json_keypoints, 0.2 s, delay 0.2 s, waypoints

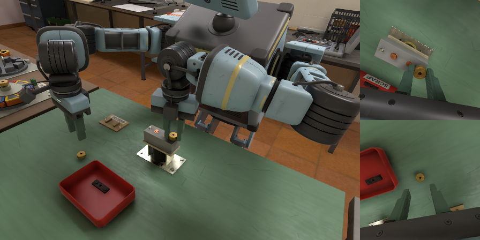R 579 -191 98, 1 0 -100, -16 -99 0, 39. L 441 36 111, -1 -1 -100, -29 96 0, 24. Base. Camera 855 302 502, -70 -42 -57, -55 83 6
{"right": {"points": [577.6, -190.6, 217.7, 583.7, -161.5, 97.7, 574.3, -220.0, 97.6]}, "left": {"points": [442.3, 36.7, 231.0, 435.2, 57.0, 110.9, 447.8, 14.8, 111.1]}, "base": [0.0, 0.0, 0.000]}

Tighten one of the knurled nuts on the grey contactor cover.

{"right": {"points": [577.3, -189.7, 217.9, 583.4, -160.6, 97.9, 574.1, -219.1, 97.9]}, "left": {"points": [441.5, 37.7, 230.2, 451.3, 51.5, 110.0, 430.7, 21.6, 110.4]}, "base": [0.0, -0.3, -0.001]}
